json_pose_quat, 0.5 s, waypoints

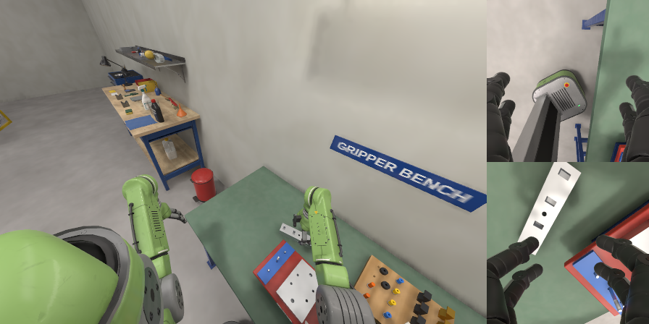R 544 -103 158, -1 0 -100, -93 -38 1, 64, tips 18 -40 146, 18 40 146, -18 40 146, -18 -40 146. L 326 444 244, 0 0 -100, 87 -50 0, 126, tips 18 74 147, 18 -74 147, -18 -74 147, -18 74 147. Base. Camera 115 30 886, 72 25 -64, 33 -94 0
{"right": {"position": [0.544, -0.103, 0.158], "rotation": [0.003, 0.830, -0.558, -0.005], "gripper": 0.064, "thumb": [0.018, -0.040, 0.146], "index": [0.018, 0.040, 0.146], "middle": [-0.018, 0.040, 0.146], "ring": [-0.018, -0.040, 0.146]}, "left": {"position": [0.326, 0.444, 0.244], "rotation": [0.001, -0.865, -0.501, -0.001], "gripper": 0.126, "thumb": [0.018, 0.074, 0.147], "index": [0.018, -0.074, 0.147], "middle": [-0.018, -0.074, 0.147], "ring": [-0.018, 0.074, 0.147]}, "base": [0.000, 0.000, 0.000]}

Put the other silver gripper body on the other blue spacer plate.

{"right": {"position": [0.597, -0.116, 0.091], "rotation": [0.001, 0.635, -0.772, -0.001], "gripper": 0.065, "middle": [-0.018, 0.041, 0.146]}, "left": {"position": [0.325, 0.443, 0.245]}}
